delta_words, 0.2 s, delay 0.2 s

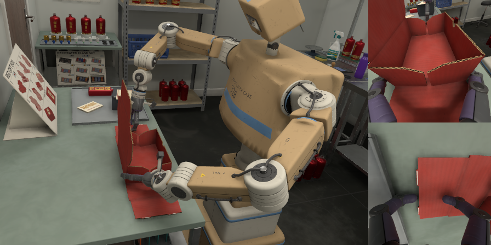R -167 681 1172, -15 97 -18, 32 -13 -94, 48, tips 0 -32 130, 0 32 131. L -55 660 835, -29 50 82, 96 10 28, 126, tips 0 81 141, 0 -89 136. Base. Camera 685, 5 47 88, 100 -10 0

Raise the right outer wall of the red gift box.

R right 3 up 2 near 7 tipnear 3 ccw 1 tipright 1 close 1t500500501i500500500 L right 0 tipaway 0t500486506i500520509 B500500500
